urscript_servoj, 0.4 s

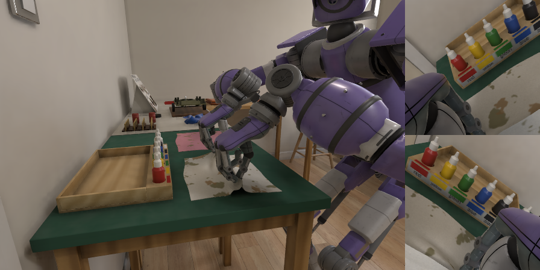R joints 99 37 -77 129 34 -101 87, 475 -72 36, 2 0 -100, 99 -11 2, 0, tips 16 27 123, 22 42 123, 6 41 123, -10 43 56. L joints 74 41 -46 129 31 -94 53, 495 119 36, 2 0 -100, -99 11 -2, 0, tips 16 -29 123, 22 -43 123, 5 -42 122, -10 -43 56. Torso joints 308. Base. Camera 677 544 259, -26 -93 -26, -96 28 -3
servoj([1.7248, 0.6527, -1.3429, 2.2579, 0.5912, -1.7569, 1.5184]) # right
rq_move(255) # right
set_thumb([0.016, 0.027, 0.123]) # right
set_index([0.022, 0.042, 0.123]) # right
set_middle([0.006, 0.041, 0.123]) # right
set_ring([-0.010, 0.043, 0.056]) # right
servoj([1.2977, 0.7141, -0.8036, 2.2481, 0.5424, -1.6402, 0.9211]) # left
rq_move(255) # left
set_thumb([0.016, -0.029, 0.123]) # left
set_index([0.022, -0.043, 0.123]) # left
set_middle([0.005, -0.042, 0.122]) # left
set_ring([-0.010, -0.043, 0.056]) # left
set_torso([0.308])
set_base([0.000, 0.000, 0.0000])

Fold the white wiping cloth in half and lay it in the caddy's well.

servoj([1.7499, 0.6457, -1.3095, 2.2701, 0.6348, -1.7919, 1.5098]) # right
rq_move(254) # right
set_thumb([0.016, 0.029, 0.123]) # right
set_index([0.022, 0.042, 0.122]) # right
set_middle([0.006, 0.042, 0.123]) # right
set_ring([-0.010, 0.043, 0.055]) # right
servoj([1.3356, 0.7035, -0.7807, 2.2605, 0.5834, -1.6899, 0.9179]) # left
rq_move(254) # left
set_thumb([0.016, -0.032, 0.122]) # left
set_index([0.022, -0.042, 0.122]) # left
set_middle([0.005, -0.041, 0.122]) # left
set_ring([-0.010, -0.042, 0.056]) # left
